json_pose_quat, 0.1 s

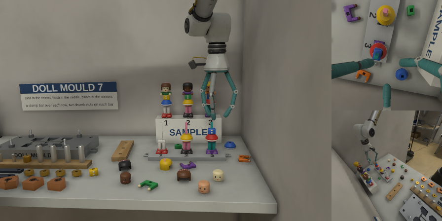R 319 -690 139, 0 1 -100, 81 -58 0, 51, tips 0 -32 200, 28 16 200, -27 16 200. Base. Camera -541 -339 344, 96 -20 -20, -21 -98 -3
{"arm": {"position": [0.319, -0.690, 0.139], "rotation": [0.002, -0.890, -0.456, -0.004], "gripper": 0.051, "thumb": [0.000, -0.032, 0.200], "index": [0.028, 0.016, 0.200], "middle": [-0.027, 0.016, 0.200]}, "base": [0.000, 0.000, 0.000]}

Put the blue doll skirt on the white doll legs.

{"arm": {"position": [0.328, -0.706, 0.130], "rotation": [0.004, -0.767, -0.641, -0.003], "middle": [-0.028, 0.016, 0.200]}}
